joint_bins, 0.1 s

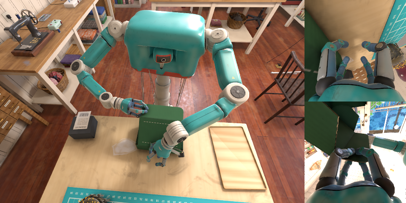R joints 45 46 -58 104 -25 26 47, 427 -12 1091, 7 100 -1, -64 5 77, 7, tips 0 -10 123, 9 0 122, 0 10 123, -9 0 123. L joints 71 33 -71 72 -104 52 95, 608 74 971, 35 -37 -86, 75 67 1, 47, tips 0 30 123, 30 0 123, 0 -31 124, -30 0 123. Torso joints 539. Base. Camera 775 121 1683, -56 -16 -81, -24 97 -2

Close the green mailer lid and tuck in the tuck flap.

128 128 128 128 128 128 128 52 128 120 128 137 128 128 128 137 128 119 128 128 128 128 128 128 128 128 128 95 128 128 128 128 128 128 128 128 128 128 128 128 128 128 128 128
